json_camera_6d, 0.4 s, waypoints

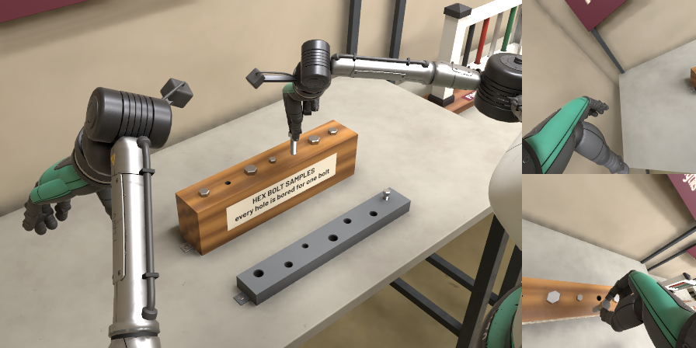R 67 -87 1196, 3 81 59, -15 -58 80, 5, tips 15 33 124, 16 62 125, 7 45 63, -10 42 56, -22 41 51. L -205 68 723, 2 80 60, 88 28 -39, 96, tips 15 12 123, 21 -106 124, 4 -106 125, -13 -107 122, -28 -104 102. Base. Camera 837, -1 -80 -60
{"right": {"position": [0.067, -0.087, 1.196], "rotation": [-0.989, 0.110, -0.103, -0.148, -0.579, 0.801], "gripper": 0.005, "thumb": [0.015, 0.033, 0.124], "index": [0.016, 0.062, 0.125], "middle": [0.007, 0.045, 0.063], "ring": [-0.010, 0.042, 0.056], "little": [-0.022, 0.041, 0.051]}, "left": {"position": [-0.205, 0.068, 0.723], "rotation": [0.480, -0.530, 0.699, 0.877, 0.275, -0.394], "gripper": 0.096, "thumb": [0.015, 0.012, 0.123], "index": [0.021, -0.106, 0.124], "middle": [0.004, -0.106, 0.125], "ring": [-0.013, -0.107, 0.122], "little": [-0.028, -0.104, 0.102]}, "base": [0.000, 0.000, 0.000]}

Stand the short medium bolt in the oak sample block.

{"right": {"position": [0.071, -0.101, 1.238], "rotation": [-0.987, 0.115, -0.110, -0.157, -0.585, 0.796], "gripper": 0.000, "thumb": [0.016, 0.045, 0.121], "index": [0.017, 0.051, 0.121], "middle": [0.007, 0.045, 0.063], "ring": [-0.010, 0.043, 0.056], "little": [-0.021, 0.041, 0.052]}, "left": {"position": [-0.205, 0.067, 0.722], "rotation": [0.481, -0.529, 0.699, 0.877, 0.276, -0.394], "gripper": 0.096, "thumb": [0.015, 0.012, 0.123], "index": [0.021, -0.106, 0.124], "middle": [0.004, -0.106, 0.125], "ring": [-0.013, -0.107, 0.122], "little": [-0.028, -0.104, 0.102]}, "base": [0.000, 0.000, 0.000]}
